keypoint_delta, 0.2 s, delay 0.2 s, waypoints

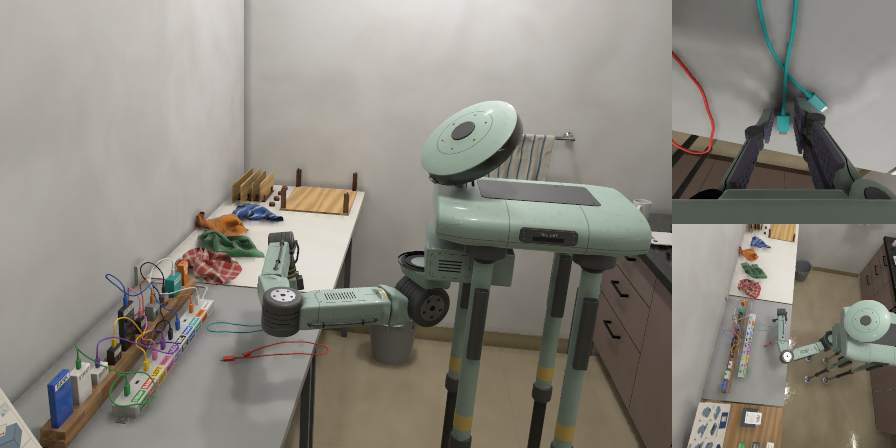R -92 893 1788, 14 99 3, -18 -1 98, 26. Base. Camera 1734, 1 31 95, 100 -4 0

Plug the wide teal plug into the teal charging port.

R500501500496499525505499475 B500500500
